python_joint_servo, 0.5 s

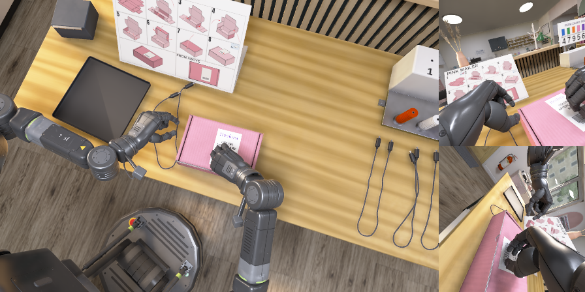R joints 51 20 -40 79 80 -75 -77, 534 -34 947, 33 22 -92, -27 95 13, 13, tips 14 33 124, 21 61 125, 4 61 125, -13 61 122, -28 64 109. L joints 59 49 -80 126 -2 -75 109, 503 138 999, 54 -27 -80, -83 -33 -45, 7, tips 15 -31 124, 15 -63 125, 6 -44 75, -10 -40 66, -21 -39 60. Torso joints 343. Base. Camera 411 -133 1823, 16 16 -97, 67 -75 -1
right.servo_j([0.884, 0.354, -0.702, 1.385, 1.399, -1.301, -1.339])
right.gripper.move(0.013)
right.move_thumb(0.014, 0.033, 0.124)
right.move_index(0.021, 0.061, 0.125)
right.move_middle(0.004, 0.061, 0.125)
right.move_ring(-0.013, 0.061, 0.122)
right.move_little(-0.028, 0.064, 0.109)
left.servo_j([1.038, 0.855, -1.396, 2.196, -0.038, -1.312, 1.908])
left.gripper.move(0.007)
left.move_thumb(0.015, -0.031, 0.124)
left.move_index(0.015, -0.063, 0.125)
left.move_middle(0.006, -0.044, 0.075)
left.move_ring(-0.010, -0.040, 0.066)
left.move_little(-0.021, -0.039, 0.060)
torso.move(0.343)
base.move(0.000, 0.000, 0.000)

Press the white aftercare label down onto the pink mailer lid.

right.servo_j([0.936, 0.369, -0.681, 1.397, 1.427, -1.356, -1.305])
right.move_thumb(0.015, 0.033, 0.124)
right.move_ring(-0.013, 0.062, 0.122)
left.servo_j([1.037, 0.854, -1.395, 2.196, -0.038, -1.312, 1.909])
left.move_thumb(0.015, -0.030, 0.125)
left.move_index(0.016, -0.062, 0.125)
left.move_little(-0.021, -0.039, 0.059)
